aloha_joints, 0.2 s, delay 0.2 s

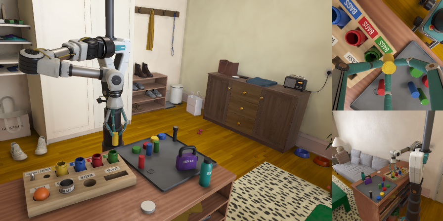R joints 76 77 -92 138 75 -81 -29, 388 -313 173, 0 1 -100, -2 100 1, 27, tips 0 -18 199, 19 11 199, -17 10 199. Torso joints 447. Base. Camera 1262 -1061 738, -56 75 -35, 78 62 8
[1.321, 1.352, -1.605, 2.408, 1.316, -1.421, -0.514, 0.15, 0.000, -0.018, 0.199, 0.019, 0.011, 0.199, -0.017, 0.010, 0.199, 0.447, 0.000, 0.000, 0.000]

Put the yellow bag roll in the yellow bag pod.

[1.320, 1.605, -1.549, 2.328, 1.409, -1.396, -0.851, 0.07, 0.000, -0.009, 0.196, 0.005, 0.003, 0.194, -0.004, 0.003, 0.195, 0.447, 0.000, 0.000, 0.000]
